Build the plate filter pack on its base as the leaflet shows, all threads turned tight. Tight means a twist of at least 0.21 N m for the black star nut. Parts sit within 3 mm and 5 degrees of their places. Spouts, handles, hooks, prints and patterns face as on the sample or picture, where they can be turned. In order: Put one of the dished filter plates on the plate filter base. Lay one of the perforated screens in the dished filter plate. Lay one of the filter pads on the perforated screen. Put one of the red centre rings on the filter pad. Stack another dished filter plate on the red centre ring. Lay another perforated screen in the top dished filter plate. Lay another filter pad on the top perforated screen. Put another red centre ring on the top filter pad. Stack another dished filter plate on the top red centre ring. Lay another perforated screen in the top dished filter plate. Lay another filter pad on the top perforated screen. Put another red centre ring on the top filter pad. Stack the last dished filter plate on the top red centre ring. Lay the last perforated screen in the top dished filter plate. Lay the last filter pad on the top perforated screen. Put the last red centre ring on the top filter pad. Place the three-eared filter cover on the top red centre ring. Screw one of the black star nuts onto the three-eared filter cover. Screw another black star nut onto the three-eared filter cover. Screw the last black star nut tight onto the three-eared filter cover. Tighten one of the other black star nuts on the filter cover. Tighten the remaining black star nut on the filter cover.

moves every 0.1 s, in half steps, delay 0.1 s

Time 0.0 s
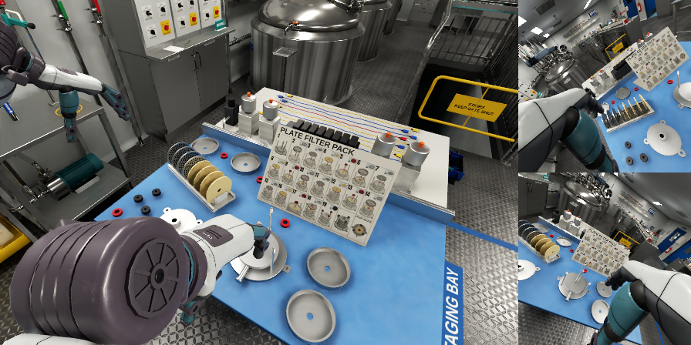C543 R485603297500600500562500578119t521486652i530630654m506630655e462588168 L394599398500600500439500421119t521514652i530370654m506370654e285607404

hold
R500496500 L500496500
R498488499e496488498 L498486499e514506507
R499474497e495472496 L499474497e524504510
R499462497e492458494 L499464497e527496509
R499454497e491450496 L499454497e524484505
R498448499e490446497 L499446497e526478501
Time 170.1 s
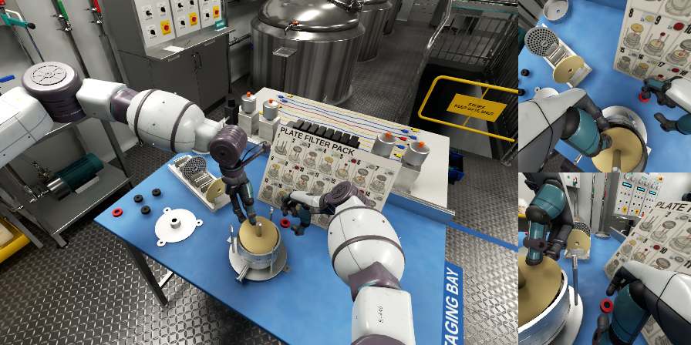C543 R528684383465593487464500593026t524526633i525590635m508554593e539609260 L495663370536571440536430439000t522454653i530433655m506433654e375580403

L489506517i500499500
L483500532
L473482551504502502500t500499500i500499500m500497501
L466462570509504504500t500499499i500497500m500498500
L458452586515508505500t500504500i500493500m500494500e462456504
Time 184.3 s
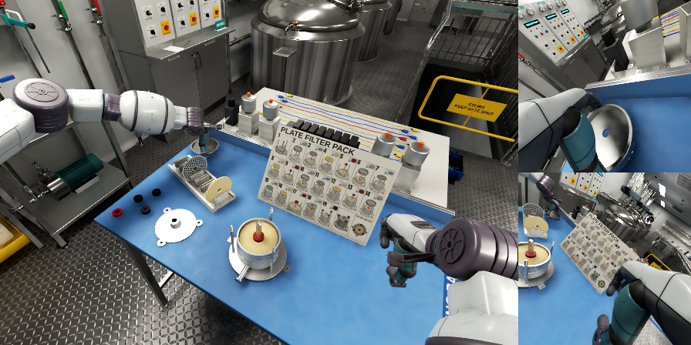C543 R572632322500600500515500599026t524526634i525590636m509554593e530599193 L437693495499600500518500402119t522529642i530355644m506354644e351595412

Lt499499501i500502501m500502501
Lt499495504i500505504m500505504
hold
Li500505503m500505503
Li500507504m500505503
Lt501499500m500505503
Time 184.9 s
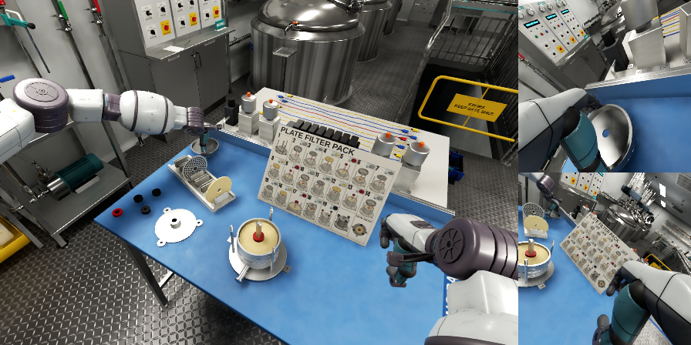C543 R572632322500600500515500599026t524526634i525590636m509554593e530599193 L437693495499600500518500402119t521524646i530360648m506359648e351595412

Lt501499500i500501500m500505503
Lt500498501i500499499m500506503
Lt500497502m500506503
Lt500497502m500507503
Lt500496503m500507503
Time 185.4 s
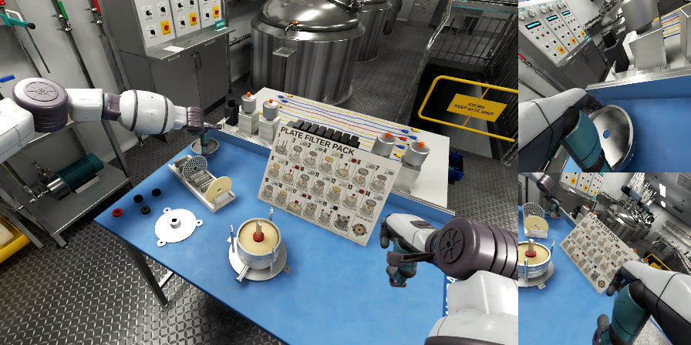C543 R572632321500600500515500599026t524526634i525590636m509554593e530599193 L437692495499600501518501402119t521521648i530362648m506363652e351594412

Lt500496503m500508503
Lt500496502m500508502
Lt500494503m500508502
Lt500493502m500508501
Lt500499501
Lt500499500m500502500
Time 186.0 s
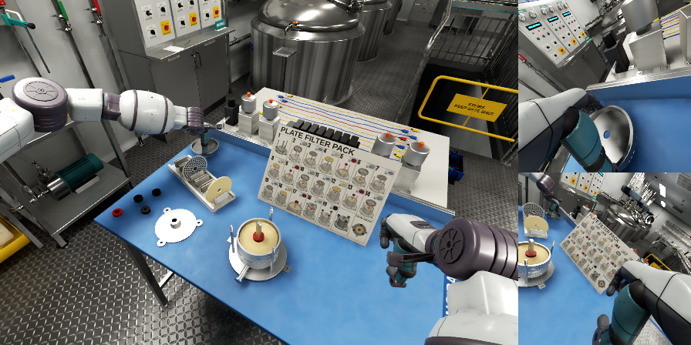C543 R572632321500600500515500599026t524526634i525590636m509554593e530599193 L437692495499600501518501402119t521515651i530361648m506366653e351594412

Lt500489503i500506502m500505501
Lt500478505i500513504m500509502
Lt501471505i499517505m500512502
Lm500513502
L499508502t501474504
L498508504m500514502
hold
L498508504
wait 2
L499498502
L500484500
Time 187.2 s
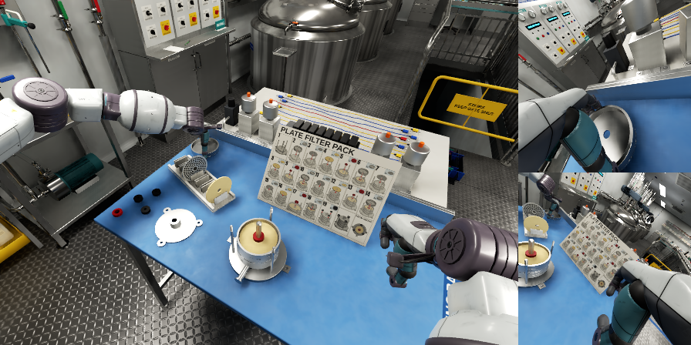C543 R572632321500600500515500599026t524526634i525590636m509554593e530599193 L437692495499600501517501402119t521512652i530364649m505367653e351594412

L502462496
L505436489
L510412474499502497500e483444498
L517396461e482434496
L523396449500504500500e486432493
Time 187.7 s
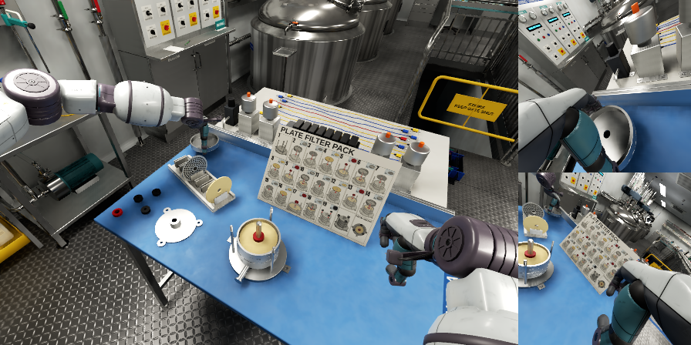C543 R572632322500600500515500599026t524526634i525590636m509554593e530599193 L439680492500600500517500401119t522512652i530364649m505367653e348588412

L528402438t499475504i500515504m501513502e491436491
Re500500500 L533418427499504502500e496444489
L537422420e499448488
L540432413499504502500e504452487
L542436409e511454486
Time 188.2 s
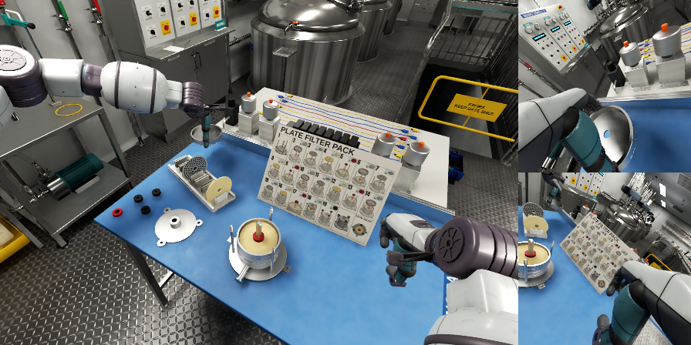C543 R572632322500600499515500599026t524526634i525590636m509554593e530599193 L447660476500600500514500401119t522512652i530365649m506367654e346573410

L543444407500504500500e516456485
L544450404498504499500e520460485
L543458401e525466485
L546464400497504501500e530470484
L546468400e533472483
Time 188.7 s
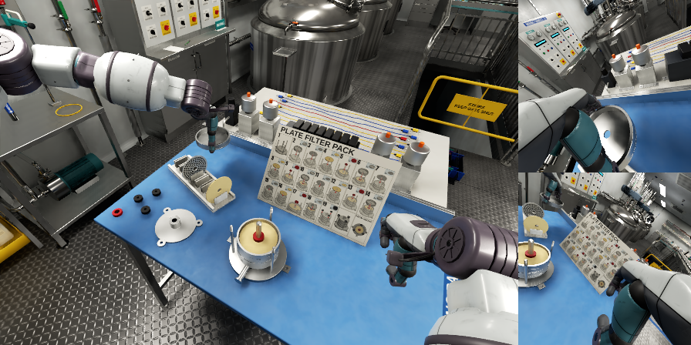C543 R572632322500600500515500599026t524526634i525590636m509554593e530598193 L457648452500600500511500401119t521512652i530365649m506367654e349563406

L546468400500504500500e540474482
L547472398e541474480
L545476397500504500500e544476479
L545478397e549478477
L545482397499504502500e552482476
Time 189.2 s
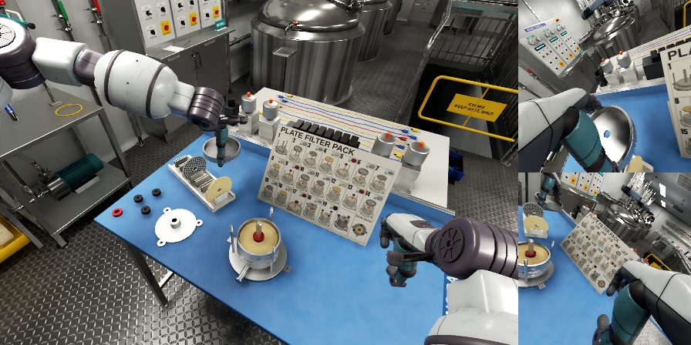C543 R572632322500600500515500599026t524526634i525590636m509554593e530599193 L469642427500600500508500400119t521512652i530365649m506367654e359557402

L546488396e554488475
L548488397500504500500e556486472
L547492398500504500500e557486470
L548492397498504499500e560488467
L546496396498504499500e561490465
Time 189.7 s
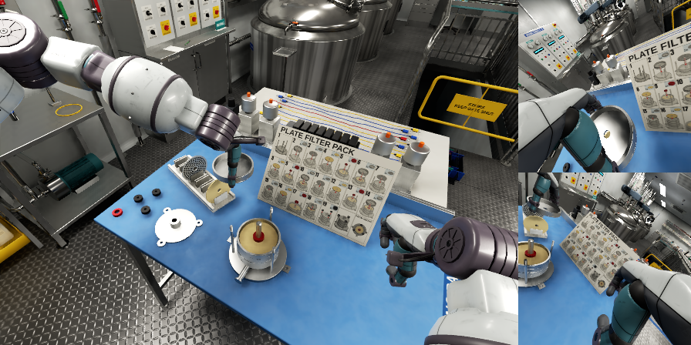C543 R572632322500600500515500599026t524526634i525590636m509554593e530599193 L481640402500600500505500400119t521512652i530365649m506367654e372553395

L545500397500504500500e562494463
L547500398500504500500e565500463
L547504398
L544508399500504500500e563544480
L543510403e560582496
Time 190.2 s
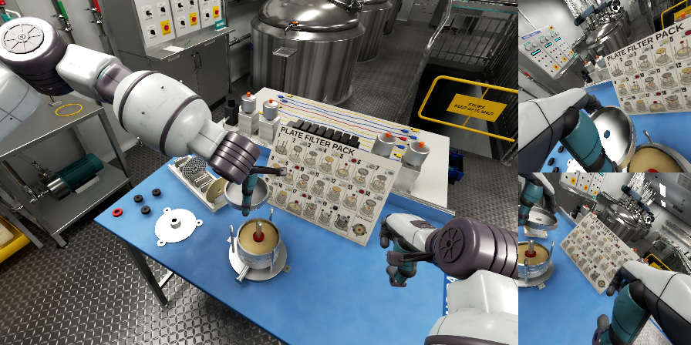C543 R572632322500600500515500599026t524526634i525590636m509554593e530599193 L493641376500600500503500400119t521512652i530365649m506367654e389553386

L537512418e555598502
L531514435498502499500e545588499
L519512456e532566498
L509512473e518544500
L503508488
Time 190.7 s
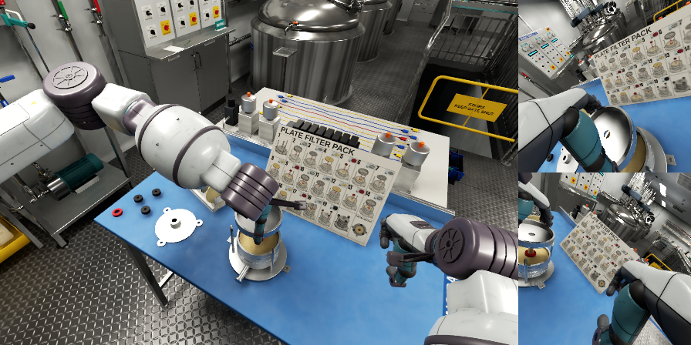C543 R572632322500600500515500599026t524526634i525590636m509554593e530599193 L501646359499600500501500400119t521512652i530365649m506367654e401573385

L500512496
hold
hold
hold
hold
L498496499
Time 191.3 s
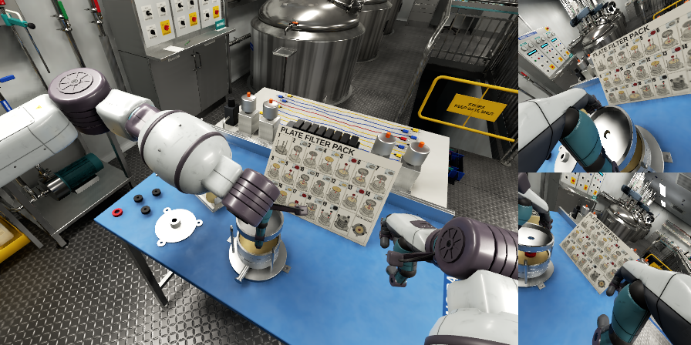C543 R572632322500600500515500599026t524526634i525590636m509554593e530599193 L502648358500600499501499400119t521512652i530365649m506367654e402576385

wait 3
L498496499
hold
Lt498475504i499514504m501513502
hold
hold
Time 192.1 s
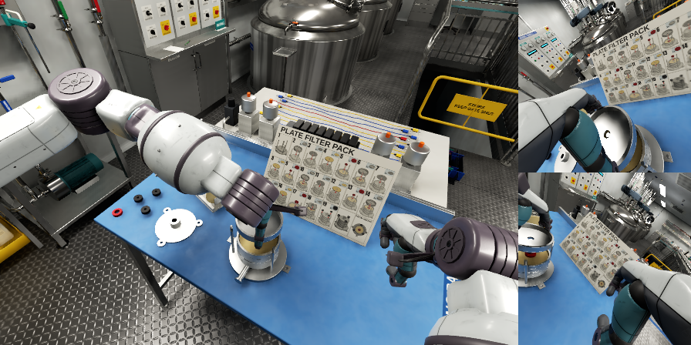C543 R572632322500600500515500599026t524526634i525590636m509554593e530599193 L501648358500600499501499400119t521512652i530365649m506367654e402576385

L498496504
L496500505
L496502503
L498504499
L500506500
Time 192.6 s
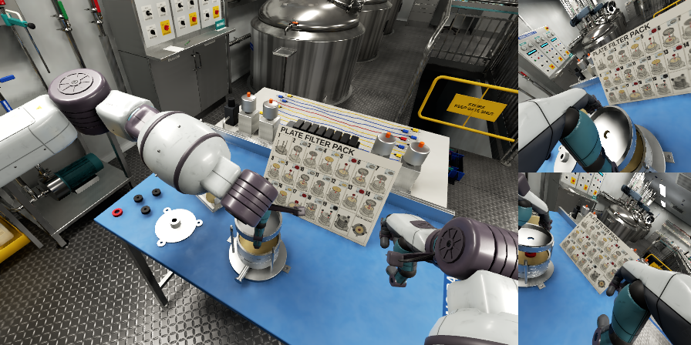C543 R572632322500600500515500599026t524526634i525590636m509554593e530599193 L501649359500600499501499400119t520512652i530365649m506367654e402577386

L500506500
Lt501475504i498514504
L500498500
hold
hold
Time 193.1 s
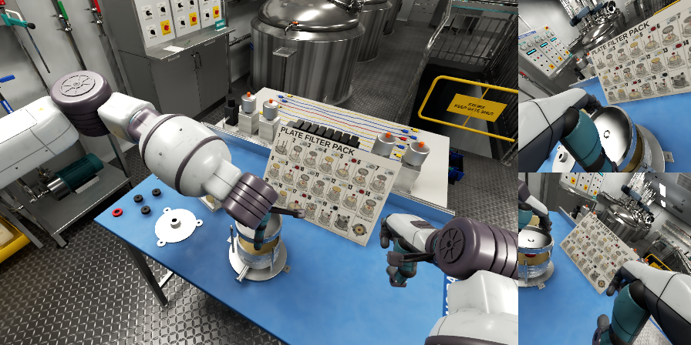C543 R572632322500600500515500599026t524526634i525590636m509554593e530599193 L501651359500600499501499400119t521512652i530365649m506367654e402578386

hold
hold
hold
L498492499
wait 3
L500514500e502530505
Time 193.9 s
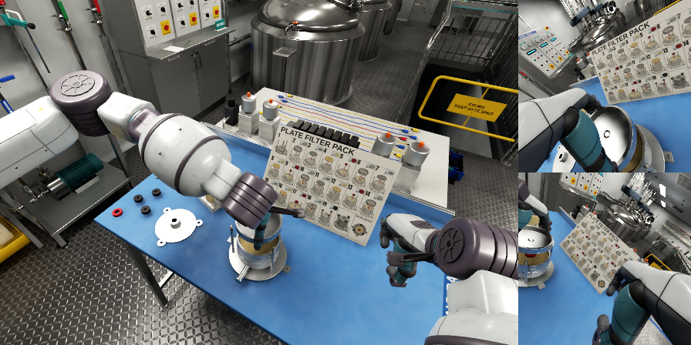C543 R572632322500600500515500599026t524526634i525590636m509554593e530599193 L501650359500600499501499400119t521512652i530364649m506367654e402578386

L500536500e505560509
L500558500e505562507
L499558502
L500544500
L498530499e504536502
